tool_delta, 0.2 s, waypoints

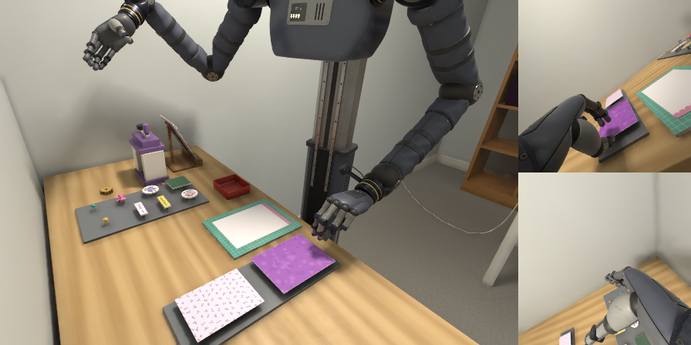R -384 49 784, 32 47 -82, -91 39 -13, 96, tips 15 -12 123, 21 106 124, 4 106 125, -13 107 122, -28 104 102. L 160 420 525, -46 82 -34, 66 57 49, 21, tips 15 -29 124, 24 -65 125, 6 -65 125, -10 -40 66, -22 -39 60. Base. Camera 477, 1 45 89, 100 -2 0

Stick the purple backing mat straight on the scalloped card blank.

R501501501 L499502528499501499499t500500500i500500500m500500500r500500500l501500500 B500500500
